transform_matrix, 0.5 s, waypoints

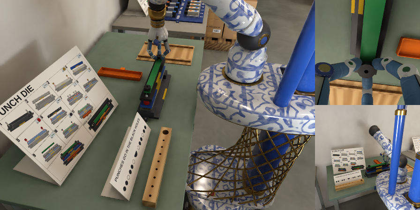R 424 -120 957, -4 -1 -100, 92 -39 -3, 21, tips 0 -19 145, 14 9 146, -17 9 146. Base. Camera 233 855 1530, 15 -73 -66, -98 -20 0
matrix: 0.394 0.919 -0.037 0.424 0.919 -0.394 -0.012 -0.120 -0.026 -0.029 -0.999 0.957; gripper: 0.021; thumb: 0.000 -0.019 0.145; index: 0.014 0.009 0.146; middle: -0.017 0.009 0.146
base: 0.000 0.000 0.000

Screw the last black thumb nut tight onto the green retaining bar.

matrix: 0.998 0.059 -0.031 0.425 0.059 -0.998 0.023 -0.122 -0.029 -0.024 -0.999 0.957; gripper: 0.006; thumb: 0.000 -0.006 0.139; index: -0.004 0.001 0.137; middle: 0.002 -0.001 0.136
base: 0.000 0.001 0.000
